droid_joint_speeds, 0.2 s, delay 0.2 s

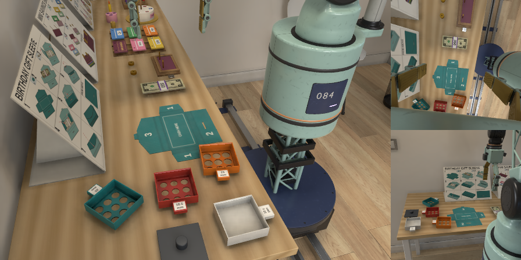R joints 96 19 138 0 23 -96, -22 -477 1004, 0 0 -100, 0 100 0, 176. Torso joints 131. Camera 903 -633 1387, -76 19 -62, 24 97 1

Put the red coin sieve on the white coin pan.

[0.00, 0.00, -0.01, 0.00, 0.01, 0.00, 0.00, -0.089]
